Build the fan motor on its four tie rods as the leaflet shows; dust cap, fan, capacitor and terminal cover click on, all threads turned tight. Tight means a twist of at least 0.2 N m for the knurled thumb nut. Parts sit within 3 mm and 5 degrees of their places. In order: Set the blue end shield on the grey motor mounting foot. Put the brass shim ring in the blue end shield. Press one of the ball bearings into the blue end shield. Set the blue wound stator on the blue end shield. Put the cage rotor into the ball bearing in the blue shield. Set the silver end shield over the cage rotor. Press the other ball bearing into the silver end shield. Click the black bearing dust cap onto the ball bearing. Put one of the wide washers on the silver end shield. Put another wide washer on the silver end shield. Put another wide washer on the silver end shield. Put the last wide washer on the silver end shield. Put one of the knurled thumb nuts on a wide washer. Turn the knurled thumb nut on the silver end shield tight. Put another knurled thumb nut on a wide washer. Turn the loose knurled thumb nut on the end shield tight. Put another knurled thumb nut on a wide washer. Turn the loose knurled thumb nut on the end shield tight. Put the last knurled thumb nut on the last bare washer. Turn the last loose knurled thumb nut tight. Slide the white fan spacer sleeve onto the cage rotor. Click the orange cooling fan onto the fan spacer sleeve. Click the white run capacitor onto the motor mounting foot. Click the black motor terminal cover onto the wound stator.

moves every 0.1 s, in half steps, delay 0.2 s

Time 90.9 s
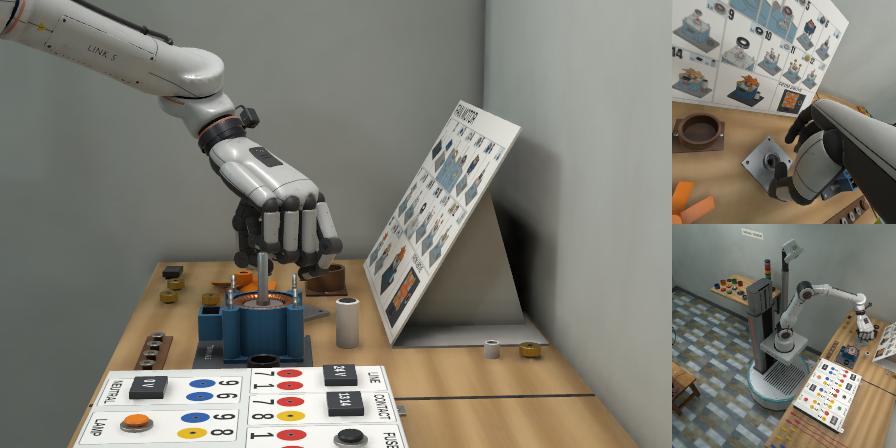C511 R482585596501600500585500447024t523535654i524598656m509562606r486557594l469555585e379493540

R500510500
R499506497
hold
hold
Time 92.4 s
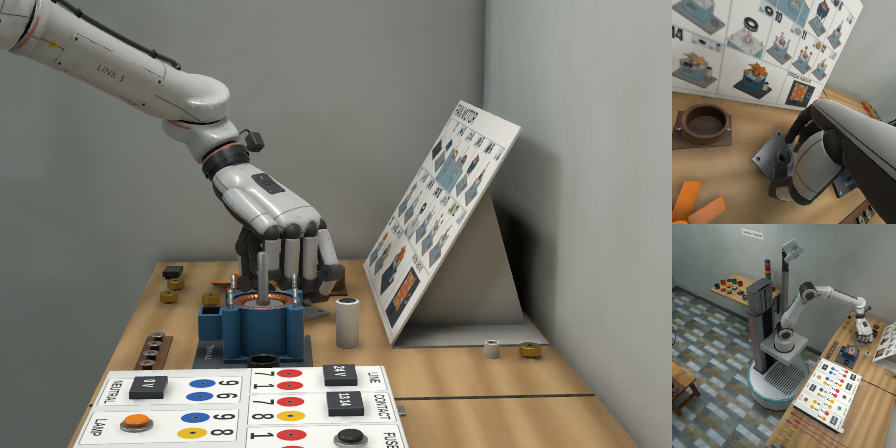C511 R483594597500600501584500445024t523535654i524598656m509562606r486557594l469556585e382494543

Rt501503500i500498500
Rt501505500i500496500
Ri501496500
Ri500496500
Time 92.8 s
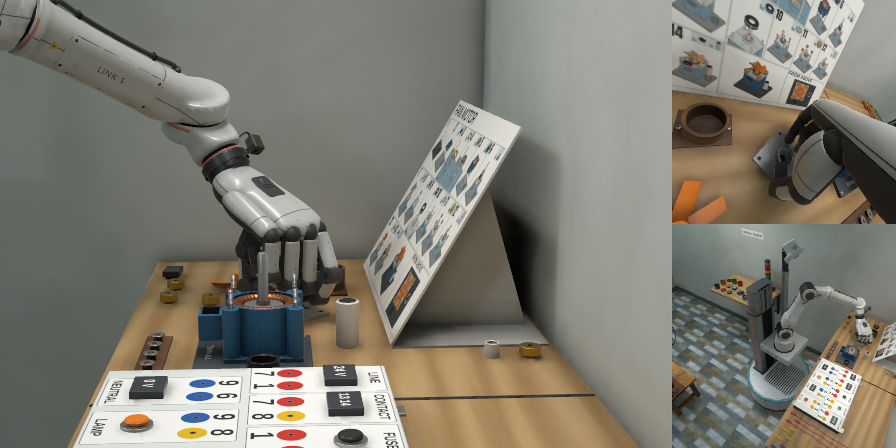C511 R483594597500600501584500445021t524537654i524597656m509562606r486557594l469556585e382494543

Rt500497500i501496500
Ri500496500
Ri501496500
Rt500502500i500499500
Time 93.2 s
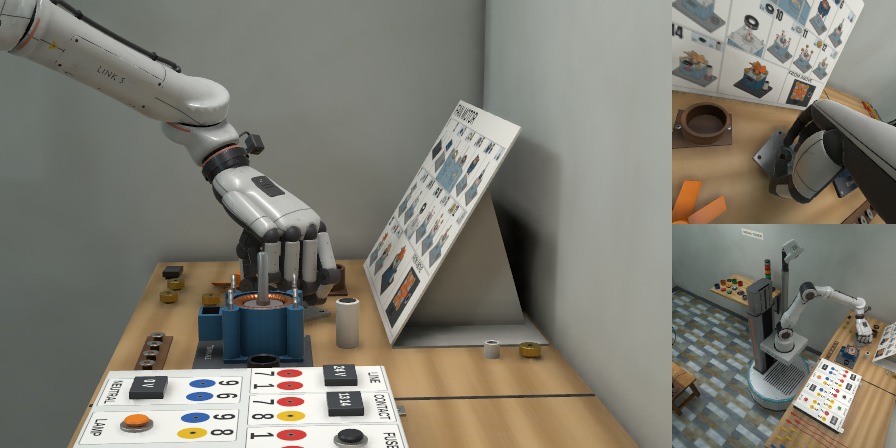C511 R483594597500600501584500445017t524539654i524593656m509562606r486557594l469556585e382494543

Rt501508499i501495498m500500497r500500497l501500498
Rt501515496i501489495m500499495r500500496l501501496
Rt502518494i503484493r500500496
Rm500500495r500500496l501501496
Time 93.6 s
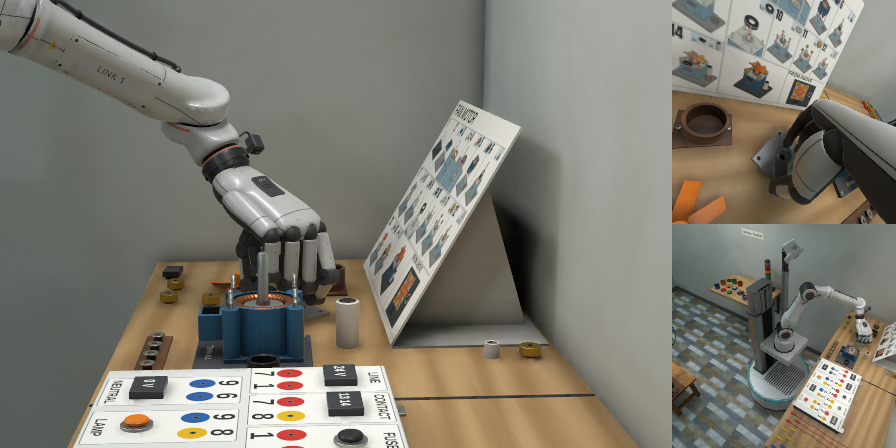C511 R483594597500600501584500445016t524539655i525590656m509562604r486557592l470556584e382494543

Rm500500495r500500496l501501497
R499496497t501518493m500500496r500500496l501501497
R499492497m500500496r500501496l500501497
R498476499500498500500m500500496r500501496l500501497
